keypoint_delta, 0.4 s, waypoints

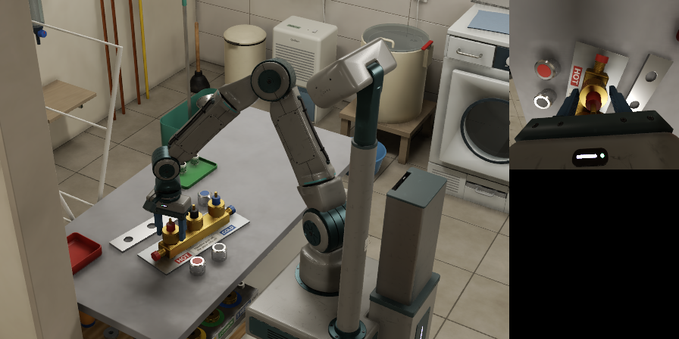R -221 1319 1693, 1 100 0, -93 1 37, 56. Base. Camera 1387, 0 55 84, 100 0 0

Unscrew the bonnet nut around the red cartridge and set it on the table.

R500500499442501455557500548 B500500500
